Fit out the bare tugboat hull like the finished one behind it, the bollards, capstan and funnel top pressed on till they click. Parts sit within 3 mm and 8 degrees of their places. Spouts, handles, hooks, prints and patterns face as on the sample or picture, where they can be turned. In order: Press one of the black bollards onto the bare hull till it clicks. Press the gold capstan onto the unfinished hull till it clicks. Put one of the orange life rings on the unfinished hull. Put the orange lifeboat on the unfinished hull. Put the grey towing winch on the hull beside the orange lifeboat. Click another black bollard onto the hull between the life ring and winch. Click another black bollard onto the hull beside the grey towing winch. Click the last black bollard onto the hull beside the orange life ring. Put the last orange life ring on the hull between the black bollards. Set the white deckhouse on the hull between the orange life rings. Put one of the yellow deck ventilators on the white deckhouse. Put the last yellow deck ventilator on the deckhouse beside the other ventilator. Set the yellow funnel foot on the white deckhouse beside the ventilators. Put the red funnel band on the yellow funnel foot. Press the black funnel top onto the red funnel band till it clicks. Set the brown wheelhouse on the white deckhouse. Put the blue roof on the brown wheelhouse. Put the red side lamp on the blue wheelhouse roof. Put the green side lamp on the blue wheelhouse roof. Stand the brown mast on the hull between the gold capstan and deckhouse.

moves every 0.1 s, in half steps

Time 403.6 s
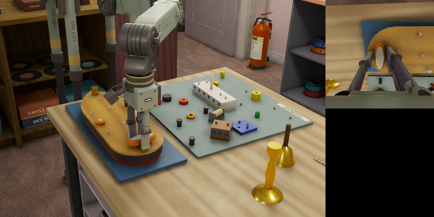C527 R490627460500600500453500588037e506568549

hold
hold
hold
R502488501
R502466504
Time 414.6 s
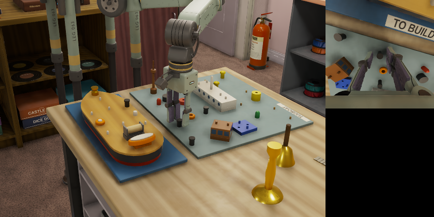C527 R515636502500600500431500573035e541566589

R500500500500498500473
hold
hold
hold
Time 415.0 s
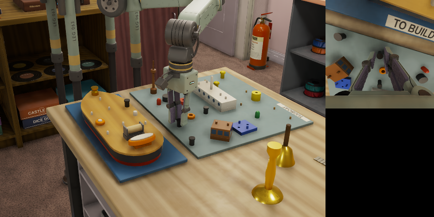C527 R515636502500600500431500572018e541566589

hold
hold
hold
hold
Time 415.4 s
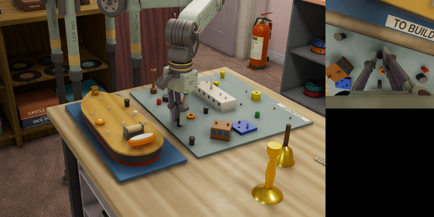C527 R515636502500600500431500572014e541566589

hold
hold
R498490499
R497472498
R485458490500498500500
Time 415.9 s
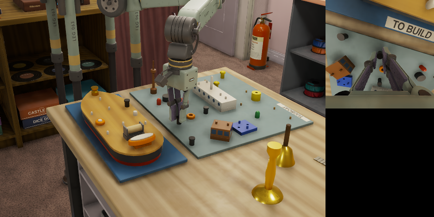C527 R514632502500600500431500572013e541565589

R464450479500494500500
R442452465500492500500
R425454454500488500500
R417460448500486500500
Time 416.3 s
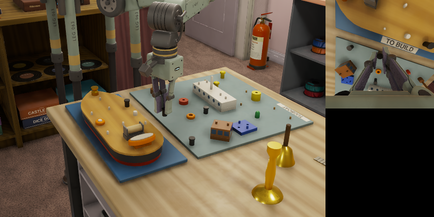C527 R502623495500600500426500567013e536560581

R412466445500486500500
R412470445500486500500
R413476446500486500500
R413482446500486500500
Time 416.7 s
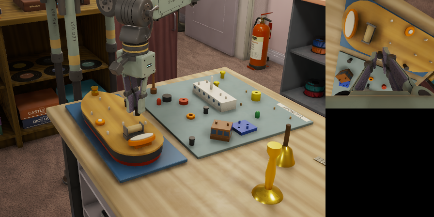C527 R486618485500600501420500560013e524557567

R410488444500486500500
R420498450498488499500
R436510459497490501500
R461522475497494501500
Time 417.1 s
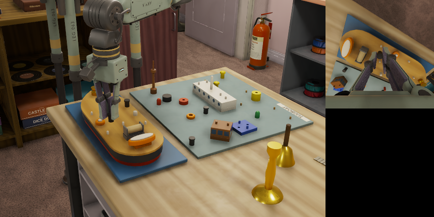C527 R469617474500600500415500553013e511557555

R480528487
R495526497
hold
hold
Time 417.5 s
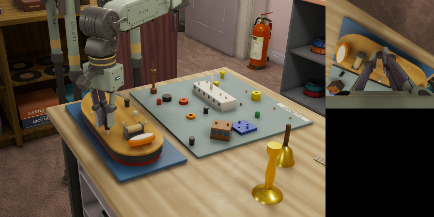C527 R468621473500600500415500552013e510560553

hold
R500500500
R500504500
R500508500
R500510500
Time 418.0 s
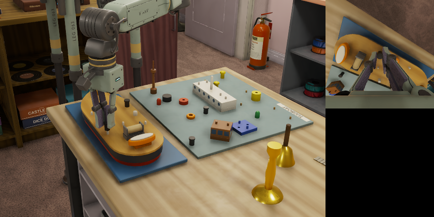C527 R468622473500600500415500552013e510560553

R500510500
R500512500
R500512500
R500512500
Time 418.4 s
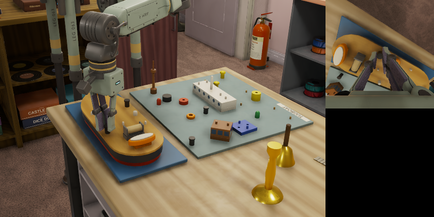C527 R468625473500600500415500552013e510561553

R500510500
R500512500
R500516500
R500520500
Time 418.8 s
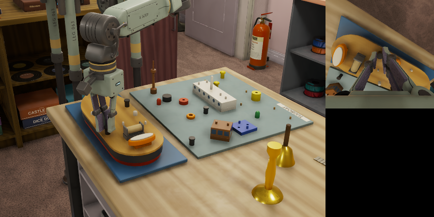C527 R468625473500600499415500552013e510562553

R500524500
hold
hold
hold
R500510500
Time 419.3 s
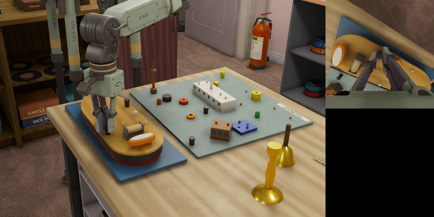C527 R468625473500600499415501552013e510562553

R500500500
R498498499
hold
hold
R498498499500500500514
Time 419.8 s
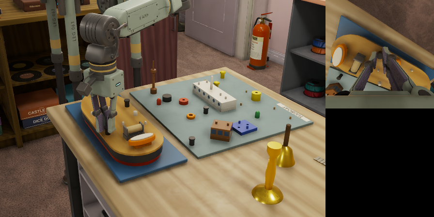C527 R468625473500600500415500552013e510562553

hold
hold
hold
hold
